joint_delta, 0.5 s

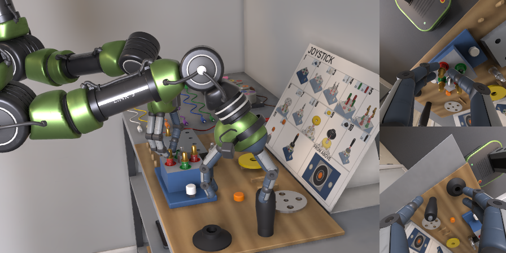R joints 12 4 103 -11 -72 -162, 523 -330 141, -6 3 -100, -87 49 7, 76, tips 0 -47 146, 12 46 147, -12 46 147. L joints -40 6 95 -33 -91 -100, 451 -33 111, -3 -14 -99, 74 66 -11, 18, tips 0 18 146, 12 -14 146, -12 -20 147. Torso joints 776. Base. Camera 272 -1111 601, 20 91 -37, 97 -23 -6

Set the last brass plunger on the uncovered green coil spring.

R500500500500500500501t500500500i500500500m500500500 L513497543503475464503t500501499i500496501m500501500 B500500500
